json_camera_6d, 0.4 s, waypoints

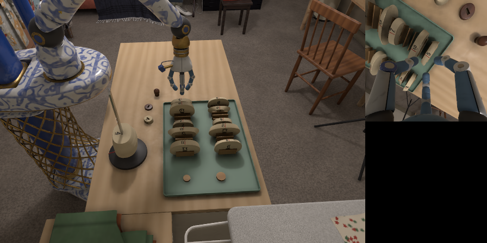R -4 -139 1025, 1 80 60, -5 -59 80, 38, tips 0 -27 146, 24 13 147, -24 14 147. Base. Camera 803, 0 -66 -75
{"arm": {"position": [-0.004, -0.139, 1.025], "rotation": [-0.998, 0.041, -0.037, -0.054, -0.595, 0.802], "gripper": 0.038, "thumb": [0.000, -0.027, 0.146], "index": [0.024, 0.013, 0.147], "middle": [-0.024, 0.014, 0.147]}, "base": [0.000, 0.000, 0.000]}

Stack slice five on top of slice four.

{"arm": {"position": [-0.006, -0.096, 1.070], "rotation": [-0.999, 0.043, -0.031, -0.051, -0.602, 0.797], "gripper": 0.038, "thumb": [0.000, -0.027, 0.146], "index": [0.024, 0.013, 0.147], "middle": [-0.025, 0.014, 0.147]}, "base": [0.000, 0.000, 0.000]}
